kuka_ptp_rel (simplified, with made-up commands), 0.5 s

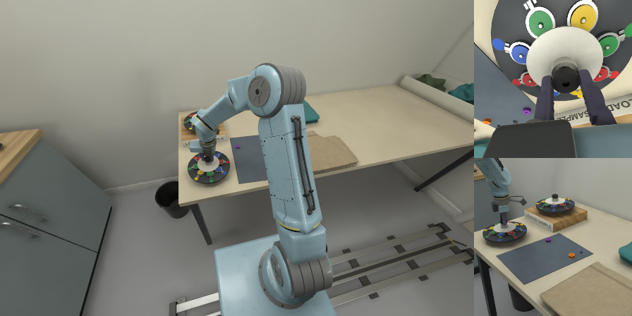R joints 1 36 29 104 -37 54 -139, 530 169 84, 0 0 -100, 27 96 0, 30. Torso joints 453. Camera 16 167 639, 65 -15 -74, -23 -97 0

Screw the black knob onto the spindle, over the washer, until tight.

PTP_REL {A1 -11.02, A2 -2.89, A3 -13.76, A4 1.59, A5 12.06, A6 -4.03, A7 53.02}
GRIP(0.4)
